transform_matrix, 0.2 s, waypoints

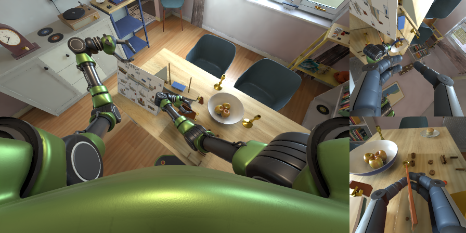R 477 -111 933, -39 -77 -50, -89 46 -1, 0, tips 0 -6 145, 12 8 146, -12 8 146. L 678 242 1227, 4 -84 -54, 77 -32 55, 24, tips 0 21 145, 12 -20 146, -12 -19 146. Base. Head 0 66. Camera 95 2 1689, 41 0 -91, 0 -100 0
right matrix: -0.236 -0.889 -0.392 0.477 -0.444 0.457 -0.771 -0.111 0.864 -0.007 -0.503 0.933; gripper: 0.000; thumb: 0.000 -0.006 0.145; index: 0.012 0.008 0.146; middle: -0.012 0.008 0.146
left matrix: 0.640 0.768 0.039 0.678 0.438 -0.323 -0.839 0.242 -0.632 0.554 -0.543 1.227; gripper: 0.024; thumb: 0.000 0.021 0.145; index: 0.012 -0.020 0.146; middle: -0.012 -0.019 0.146
base: 0.000 0.000 0.000
head: -0.001 1.150

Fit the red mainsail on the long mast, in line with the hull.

right matrix: -0.258 -0.881 -0.396 0.480 -0.469 0.473 -0.746 -0.112 0.845 -0.006 -0.535 0.962; thumb: 0.000 0.017 0.130; index: 0.012 -0.010 0.136; middle: -0.012 -0.013 0.136
left matrix: 0.640 0.768 0.039 0.678 0.438 -0.323 -0.839 0.242 -0.631 0.554 -0.543 1.228; gripper: 0.023
